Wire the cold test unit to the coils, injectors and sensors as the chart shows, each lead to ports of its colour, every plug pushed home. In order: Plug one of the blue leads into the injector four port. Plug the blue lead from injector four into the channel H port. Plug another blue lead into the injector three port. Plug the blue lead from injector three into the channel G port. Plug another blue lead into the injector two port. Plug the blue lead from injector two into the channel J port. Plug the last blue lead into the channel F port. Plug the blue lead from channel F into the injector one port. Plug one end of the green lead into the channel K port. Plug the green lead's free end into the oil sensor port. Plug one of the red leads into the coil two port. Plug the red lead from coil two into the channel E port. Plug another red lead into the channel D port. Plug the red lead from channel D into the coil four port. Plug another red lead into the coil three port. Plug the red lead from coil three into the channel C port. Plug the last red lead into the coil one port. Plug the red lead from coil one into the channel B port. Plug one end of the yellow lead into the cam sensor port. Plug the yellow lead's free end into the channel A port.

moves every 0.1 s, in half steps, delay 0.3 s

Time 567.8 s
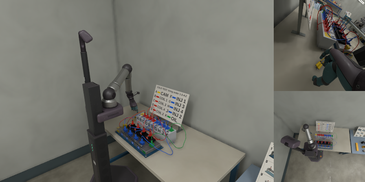C519 R490709689517598508528503404045t514506621i515588622m507543574r490540566l479539559e471581668

R498496487501472493500
R498496487502472491500
R498496487502472491500
R496496486502472491500e466486505
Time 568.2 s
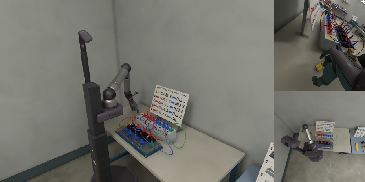C519 R489708688519598511541502409045t514506621i515588622m507543574r490540566l479539559e468579668

R498496487504472493500e466486505
R499496486504472493500
R499496486504472493500
R498496485504472493500
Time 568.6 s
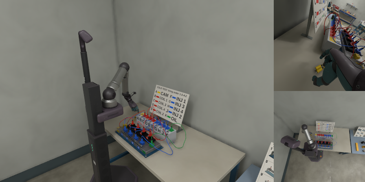C519 R489708686522597515555501416045t514506621i515588622m507543574r490540566l479539559e463577669

R496496486505472494500
R498496487505474494500
R498496487505474494500
R499498486505472494500
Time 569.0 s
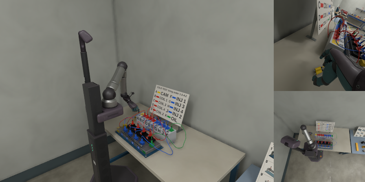C519 R489708685523595520567500426045t514506621i515588622m507543574r490540566l479539559e458575669

R499498486505472494500
R499496486508472494500
R499496486508472494500
R499496486508472494500
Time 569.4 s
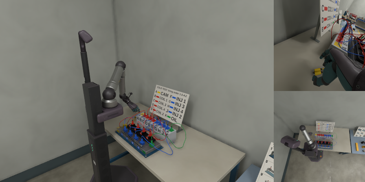C519 R489707683522594526577500437045t514506621i515588622m507543574r490540566l479539559e455574670

R499496486507472495500
R499496486508472497500
R499496486508472497500
R499498486508472497500
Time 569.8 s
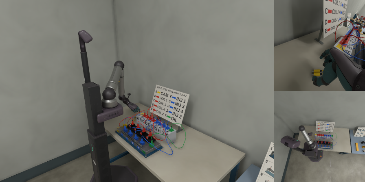C519 R489707682521592534586499450045t514506621i515588622m507543574r490540566l479539559e452574670

R499498486508472497500
R499498486510472498500
R499498486508472500500
R501500487508474500500
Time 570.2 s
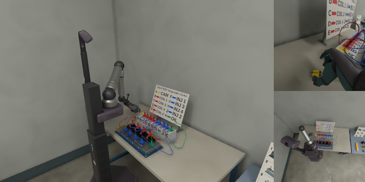C519 R489706681517590539592499462045t514506621i515588622m507543574r490540566l479539559e453574670

R501504490508476500500
R500512492508480500500
R498520496506484500500
R500522497
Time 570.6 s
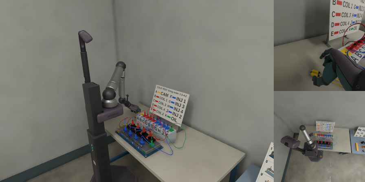C519 R489706679511588546598500478045t514506621i515588622m507543574r490540566l479539559e458576670

R500518500
R500512500
hold
hold
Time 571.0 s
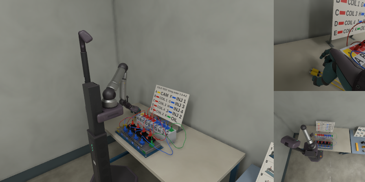C519 R489709679507587549599500486045t514506621i515588622m507543574r490540566l479539559e462581672

hold
hold
R505500497500500494500
R514504496499498486500
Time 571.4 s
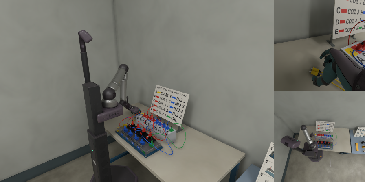C519 R489710679507587549599500487045t514506621i515588622m507543574r490540566l479539559e462582672

R525510496499498475500
R535516497497500465500
R534522498497500465500e467576546
R527526500497500470500
R516526501498500482500
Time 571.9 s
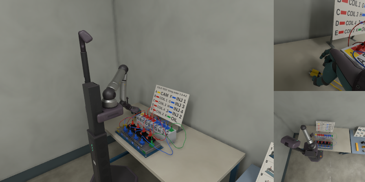C519 R492711679514586549599491487045t514506621i515588622m507543574r490540566l479539559e460588676

R506524500
R497518500
R490514499500500497500
R486514501
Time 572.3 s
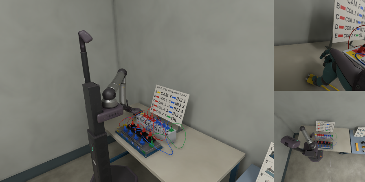C519 R496715679526584547596477488045t514506621i515588622m507543574r490540566l479539559e457598682

R480516501t498497500
R473516503t498494500
R465514506t496491500
R458514508t495487500
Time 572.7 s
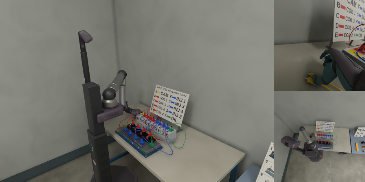C519 R495717679528584547596475488040t516510621i515588622m507543574r490540566l479539559e456600682

R452512508t494484500
R461510505t494486500
R473500500t501501499i500496495
R487500496t502511492i501488485
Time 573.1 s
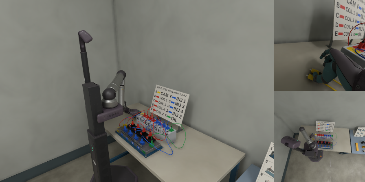C519 R490719680527584547596476488042t514508621i515588622m507543574r490540566l479539559e453602684

R501498496t503514486
R511498497t502511488i502491492
R515500495t501507494i501491499
R512502495500500503500t501505498i501495500
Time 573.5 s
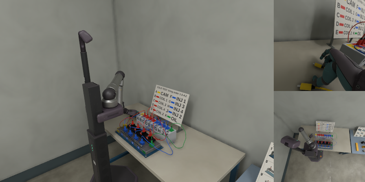C519 R486719681528584547596475488033t515512616i516578612m507543574r490540566l479539559e451602684

R508504497500500506500i500495500
R504504498502500510500t500501500
R503508500502500515500t500501500i500498500
R504512501502500518500t500503500i500499500
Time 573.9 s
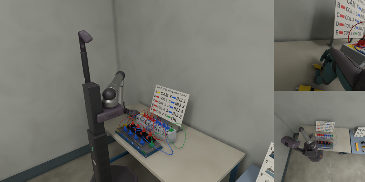C519 R488720680528584547596475488020t517522607i517569608m507543574r490540566l479539559e452602684

R506514503503500521500t500501500
R506516503503500521500t500502499i501496499m500500499r500500499l500500499
R506516503504500522500t500502500i500499500m500500501r500501500l500499500
R504518501503500521500t500503499i500498499m499500500r500500499l500499500
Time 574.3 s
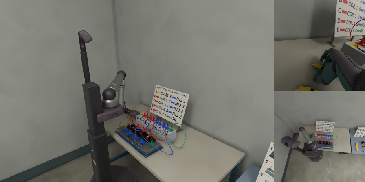C519 R488721681522585548598482488016t517524606i517567608m507543574r490540566l479539559e456601683

R503518500502500518500t500501500i499502500m500500501r500500501l500500501
R501516499502500513500i500502500
R501514499
hold
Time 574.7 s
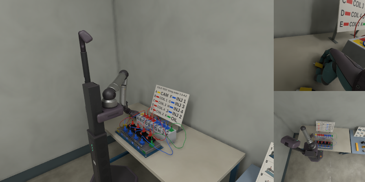C519 R489724681510586549599495487011t517527606i518565607m506543574r490540566l479539559e463599680

hold
Rt500500501m499501501
Rt500504501i500496501
hold
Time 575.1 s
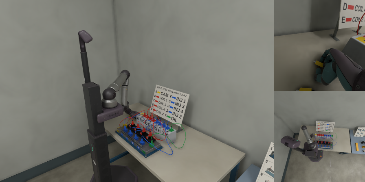C519 R489726681507586550599500487013t518527606i518567607m507543573r490540567l479539560e465599679

Ri500496501m500500501
Rt499503500i500495500
Ri500495500
Rt499498500i500495500
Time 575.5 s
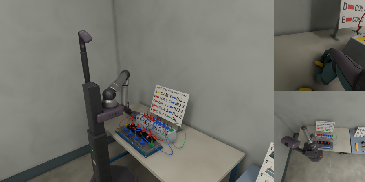C519 R489726681507586550599500487009t518530606i518564608m506544573r490540567l479539560e465599679

Rt499498500i500500501
Rt500505498i501495497m500501500r500500498l500500498
Rt501513495i502489494m500500497r500500497l501500497
Rt501517492i503485491r500500497
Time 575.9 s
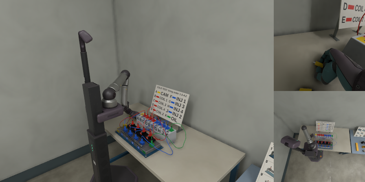C519 R490726681507586550599499487005t518532606i518559607m506543573r490540567l479539560e465599679

R499500499m500500497r500500497l501501497
R499496499t501516492i503484492m500500497r500500497
R499486499m500500497r500500497l500500498
R500474497i503484491m500500497r500500497l500500498
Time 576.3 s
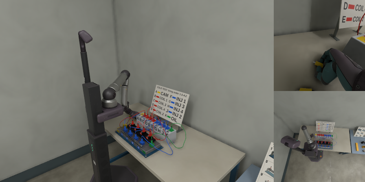C519 R489726682507587550599500487000t518535604i519557606m506543570r490540564l479539557e465599679

R500460497t501512494i502487492m500500497l500500498
R500450497t501507497i502491495m500500497r500501497l500501498
R500452497t501506497i501492496m500500497l500501498e485446484
R500460497m500501498r500501498l500501498e485456487
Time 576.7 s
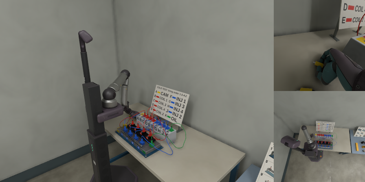C519 R489724682507587550599500487000t518536605i519558607m506544566r490540560l479540554e465596678

R500472497r500501498
hold
hold
Rm500501500r499502499l500501500
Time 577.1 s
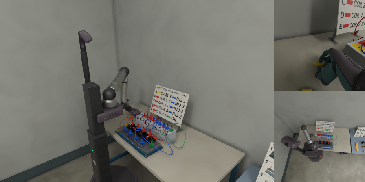C519 R489717682507586550599500487001t518534606i520558608m506544563r490541557l478541552e463588676

hold
hold
R500490497
R500482497
R501470496496500499500
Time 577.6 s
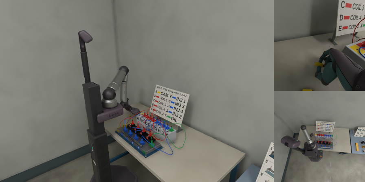C519 R489716682507586550599500487002t518534606i520558608m506545563r490543556l478542551e462588675

R502460491493498496500
R504456487487496494500
R506456481481494491500
R507460480477494490500
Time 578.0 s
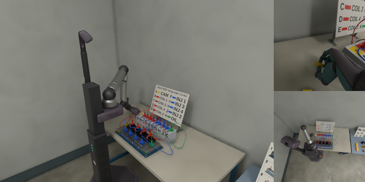C519 R489713681507587549599499487002t518534606i520558608m506545563r490543556l478542551e461583674

R510462477472494489500
R510466474471492487500
R510466474471492487500
R510468474470492489500
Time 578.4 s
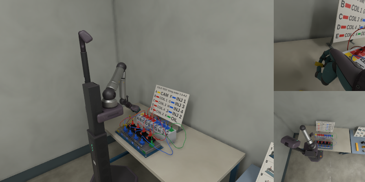C519 R490707679509591542599494490002t518534606i520558608m506545563r490543556l478542551e457577671

R510466474470492489500
R510466474470492489500
R508466473471492487500t502507497
R508466473469492486500
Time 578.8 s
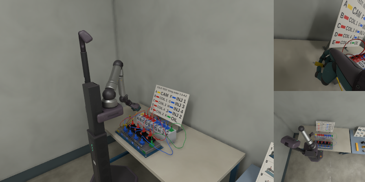C519 R492702675514595527599487496002t518534606i520558608m506545563r490543556l478542551e449571669

R510466471469492486500
R510466471471492487500
R510466471471492490500
R511466470472494489500
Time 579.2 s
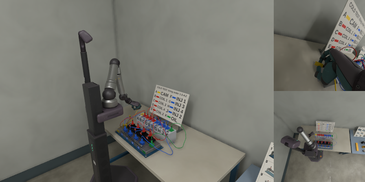C519 R494697670519597512598480503002t519534606i520558608m506545563r490543556l478542551e441566666

R510466468471494490500
R510466468472494489500
R510464468474494490500e471484485
R510466468474494490500
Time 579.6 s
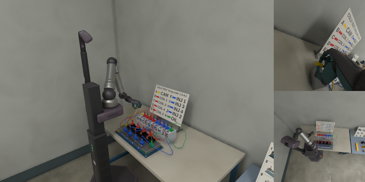C519 R496691665526596495596475512002t519534606i520558608m506545563r490543556l478542551e434562663

R511464467474494493500
R511464467474494493500
R509464465474494493500
R509464465474494493500
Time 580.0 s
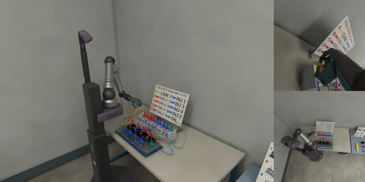C519 R498686660531594483594472518002t519534606i520558608m506545563r490543556l478542551e431560661

R509466465473494492500
R509466465473494492500
R509466465473494492500
R508466464473494492500
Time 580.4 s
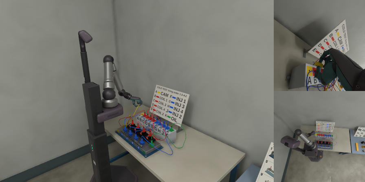C519 R499680655535589471592472526002t519534606i520558608m506545563r490543556l478542551e429557657

R508466464473494492500
R508468467473494492500
R507472471474494493500
R504478477480496495500
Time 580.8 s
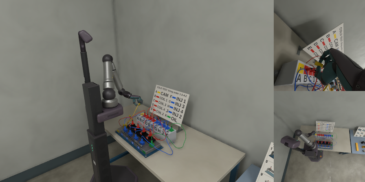C519 R501674648541581458590472534002t519534606i520558608m506545563r490543556l478542551e427554654

R503486481487498496500
R502492489491498498500
hold
hold
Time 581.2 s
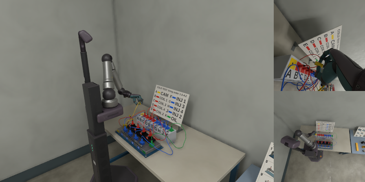C519 R502669644545573449588474540002t519534606i520558608m506545563r490543556l478542551e427553652

hold
hold
B497501500
B488503500
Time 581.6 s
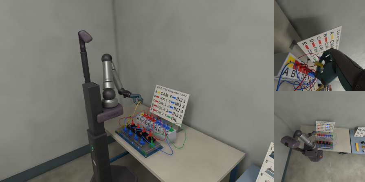C519 R503668643546572447587475541002t519534606i520558608m506545563r490543556l478542551e427553652

R498498496 B474507500
B460510500
B450513500
B445515500
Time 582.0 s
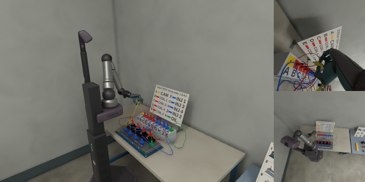C519 R501669643546572447587475541002t519534606i520558608m506545563r490543556l478542551e425553652

B443516500
B446515500
B453512500
B463510500
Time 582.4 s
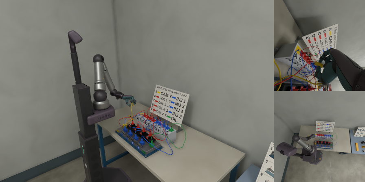C519 R478668633546572447587474541002t519534606i520558608m506545563r490543556l478542551e399553641

B475507500
B489503500
hold
hold
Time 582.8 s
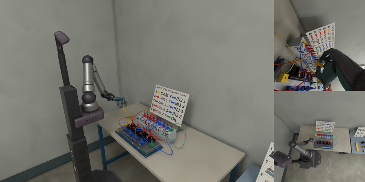C519 R461668626546572447587474541002t519534606i520558608m506545563r490543556l478542551e385553635

hold
hold
hold
hold
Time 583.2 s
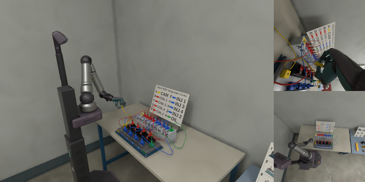C519 R459668625546572447587475541002t519534606i520558608m506545563r490543556l478542551e383553634

hold
hold
R500500497
R501502496497500500500
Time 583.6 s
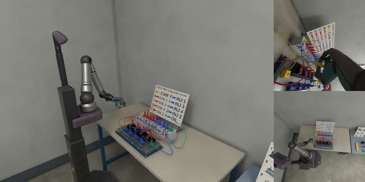C519 R459668625546572447587475541002t519534606i520558608m506545563r490543556l478542551e383553634

R501506493496500499500
R502510491493500499500
R504514490492500500500
R505516488489500501500
R505516486489500501500
R505516486489500501500
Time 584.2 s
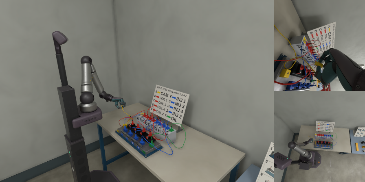C519 R459669625546570446587475542002t519534606i520558608m506545563r490543556l478542551e383554636

R504516487489500501500
R504518487489502501500
R505518486489502501500
R505518486489502501500
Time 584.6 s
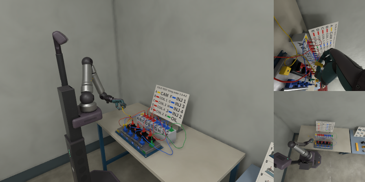C519 R460672623546567441587478544002t519534606i520558608m506545563r490543556l478542551e383559641

R505518486489500501500
R505518486489500501500
R505518488489500501500
R505516488489500501500
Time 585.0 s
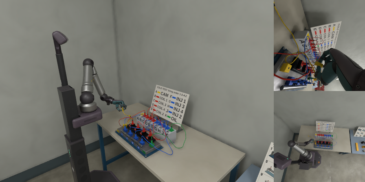C519 R461675621545563436588482544002t519534606i520558608m506545563r490543556l478542551e384563646

R505516486489502501500
R505516486487502502500
R505518486487502502500
R505518486487500502500
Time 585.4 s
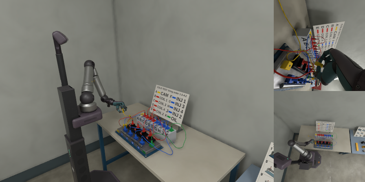C519 R461678619545559432588485545002t519534606i520558608m506545563r490543556l478542551e385567650

R505518486489500501500
R505518486489500501500
R505518486489502501500
R505518486487502502500
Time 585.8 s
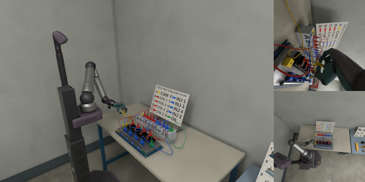C519 R462680617544554428588489545002t519534606i520558608m506545563r490543556l478542551e386572654

R504516487487502502500
R504516487487500502500
R504516487487500502500
R505518486487502502500
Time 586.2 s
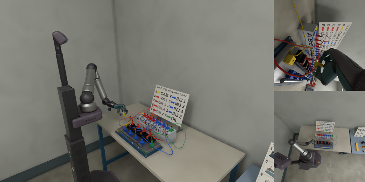C519 R463683615543549424589493545002t519534606i520558608m506545563r490543556l478542551e388576657

R506520487489502501500
R506524487490502502500
R505532488492500500500
R502538491493500502500
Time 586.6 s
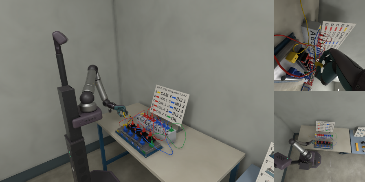C519 R464686613542544421589497545002t519534606i520558608m506545563r490543556l478542551e390581660

R501540493e503550524
R500538494
R498530496
R500518497
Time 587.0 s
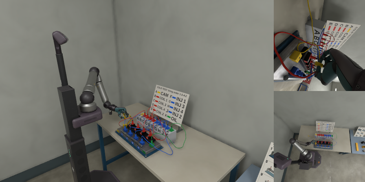C519 R464691612541540418589500545002t519534606i520558608m506545563r490543556l478542551e391588663

R500508497
hold
hold
Rt502507498i501492495
